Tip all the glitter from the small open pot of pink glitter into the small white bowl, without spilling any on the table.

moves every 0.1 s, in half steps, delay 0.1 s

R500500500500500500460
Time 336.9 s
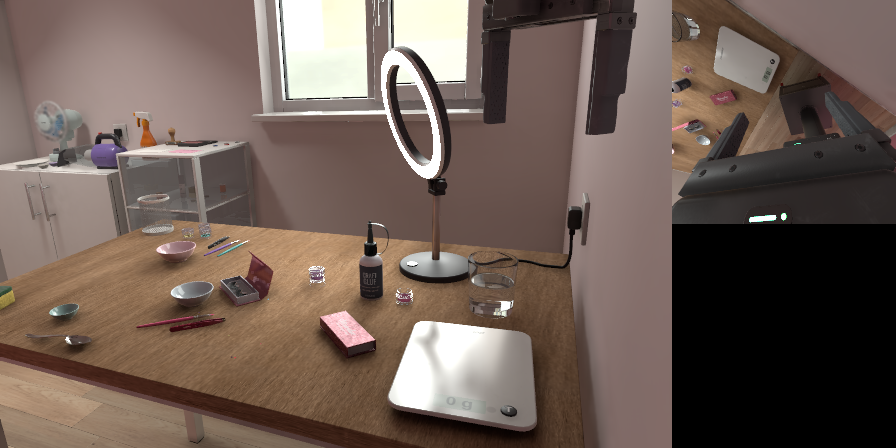C516 R544513357500600500538500408110e460436303

R499508513502496500460
R496520531504488499460
R493536557507476496500
R493548575511468496500
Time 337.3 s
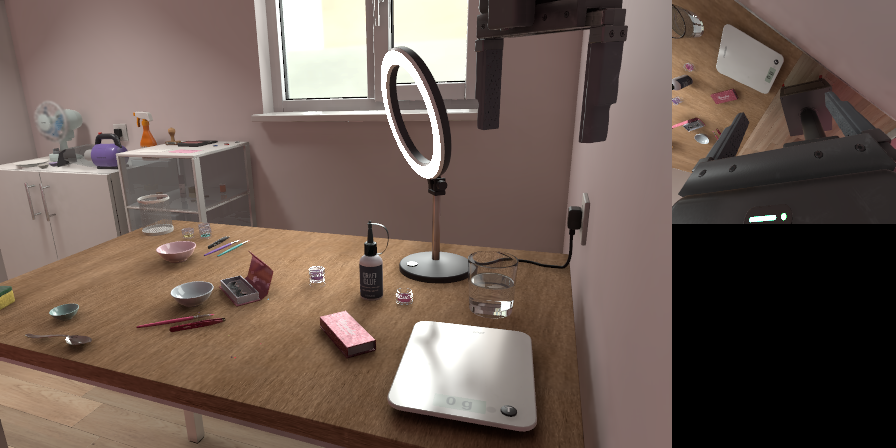C516 R543516362500600502546502411105e462437305

R491556586515462495460
R492558588515460495460
R489558586515460495465
R491558584515462495500
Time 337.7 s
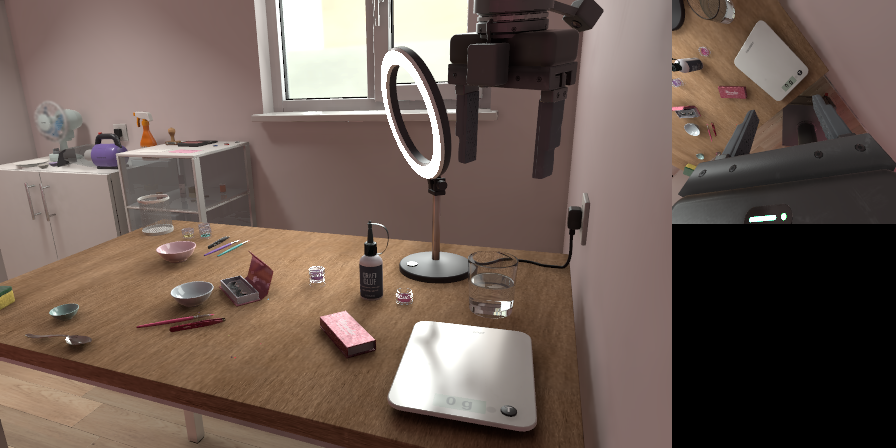C516 R542527377502599511565507424074e465439309

R491556582515462495500
R490554580515460495500
R490554578515460495500
R491552573515462495500
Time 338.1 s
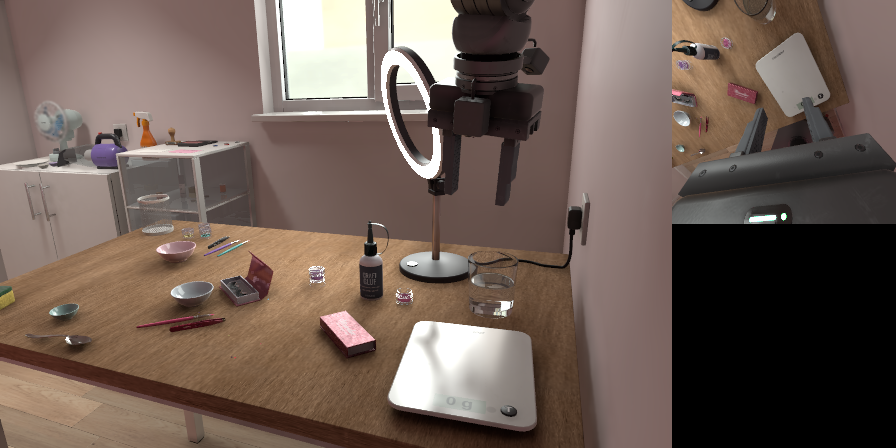C516 R540539395500597523585512449052e474444315

R491552573515462495500
R492552569515460495500
R492552567515460495500
R491550563515462495500
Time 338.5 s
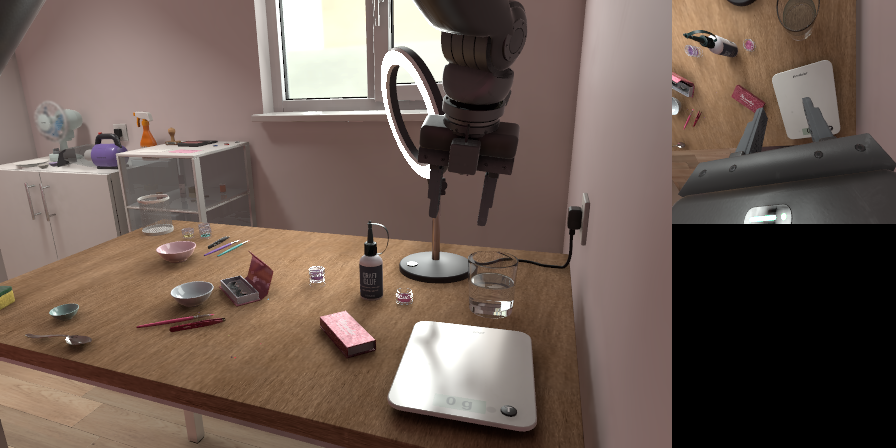C516 R538550410496595532596513475052e483451320

R491550563515462495500
R490550559513462495500
R492548559513462495500
R490548557515460495500
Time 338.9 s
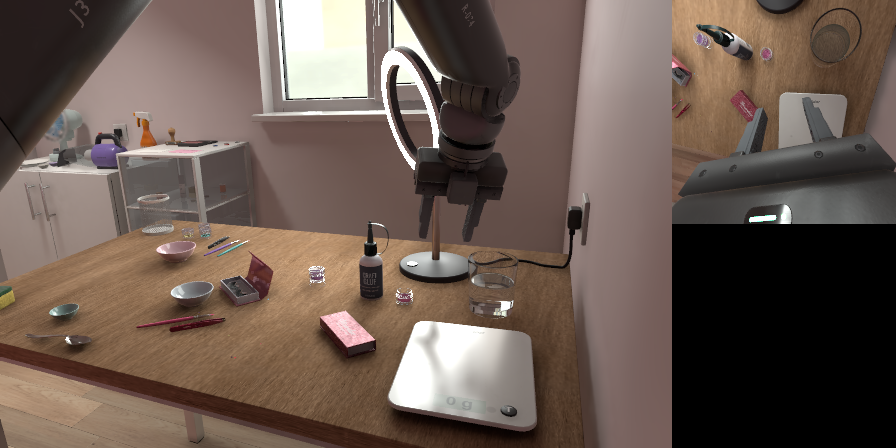C516 R536560422490592539599510502052e493460324

R493548553515460495500
R492546551515462495500
R492546549515462495500
R491546547515462495500
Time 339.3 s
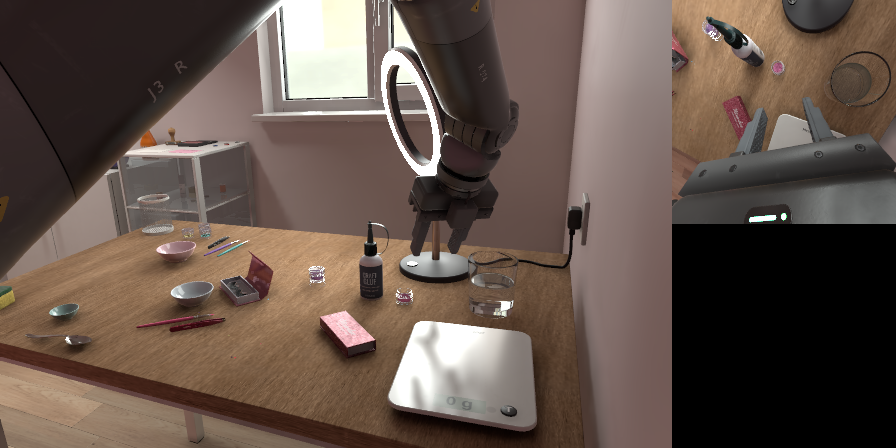C516 R535568431483588544596506526052e500468327

R492540539513466495500
R494530528510474498500
R497518517506484499500
R500508508504492499500
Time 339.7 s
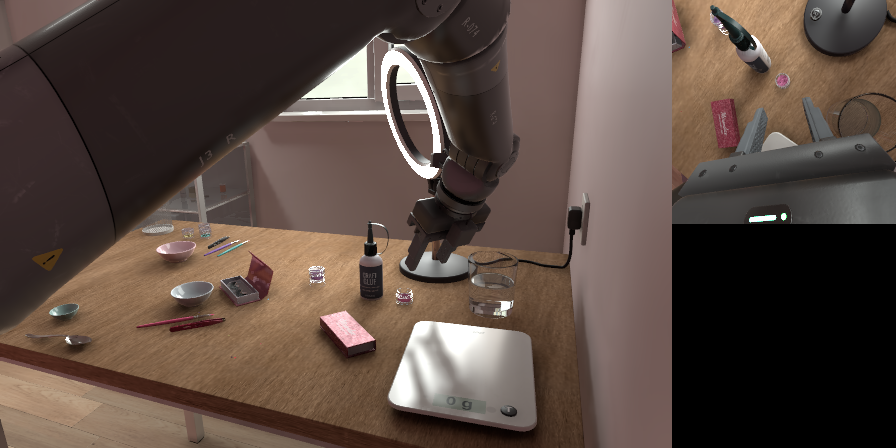C516 R533576438474585546588501548052e509481330

hold
hold
hold
R498502502
R489512517
